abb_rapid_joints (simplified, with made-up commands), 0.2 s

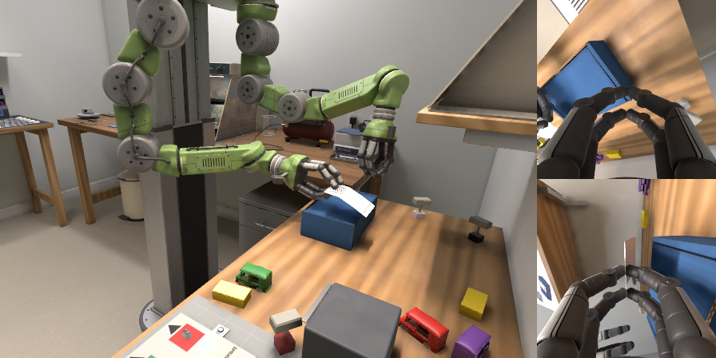R joints -43 -34 25 102 90 52 65, 490 -47 915, 99 0 -13, -13 0 -99, 0, tips 19 -7 146, 18 5 145, -18 6 145, -18 -6 146. L joints -1 -1 63 53 130 151 -2, 535 138 914, 0 -21 -98, 58 80 -17, 0, tips 19 8 146, 18 -5 146, -18 -7 146, -18 6 146. Torso joints 695. Base. Camera 731 -765 1199, -49 80 -34, 85 53 3
T_ROB_R: MoveAbsJ [-43.3,-34.3,24.8,102.1,89.9,51.8,64.9], v10, fine, tool0;
T_ROB_R: g_MoveTo 0.0;
T_ROB_R: Set_thumb [18.5,-7.0,145.6];
T_ROB_R: Set_index [18.4,5.3,145.4];
T_ROB_R: Set_middle [-18.4,6.1,145.4];
T_ROB_R: Set_ring [-18.4,-6.4,145.8];
T_ROB_L: MoveAbsJ [-0.9,-1.1,63.1,52.7,130.3,151.3,-2.1], v10, fine, tool0;
T_ROB_L: g_MoveTo 0.0;
T_ROB_L: Set_thumb [18.6,8.1,146.1];
T_ROB_L: Set_index [18.4,-4.8,146.2];
T_ROB_L: Set_middle [-18.4,-6.5,145.6];
T_ROB_L: Set_ring [-18.4,6.5,145.7];
Set_torso [694.7];
Set_base [0.0,0.0,0.0];

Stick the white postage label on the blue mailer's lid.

T_ROB_R: MoveAbsJ [-52.9,-33.4,26.9,101.0,89.2,64.4,59.0], v300, fine, tool0;
T_ROB_R: Set_thumb [18.5,-2.0,144.0];
T_ROB_R: Set_index [18.4,-1.0,142.5];
T_ROB_R: Set_middle [-18.4,-0.4,142.6];
T_ROB_R: Set_ring [-18.4,2.0,142.5];
T_ROB_L: Set_thumb [18.6,5.9,145.2];
T_ROB_L: Set_index [18.4,-1.6,144.4];
T_ROB_L: Set_middle [-18.4,-3.4,144.2];
T_ROB_L: Set_ring [-18.4,3.3,144.2];
Set_base [-0.1,0.0,0.0];
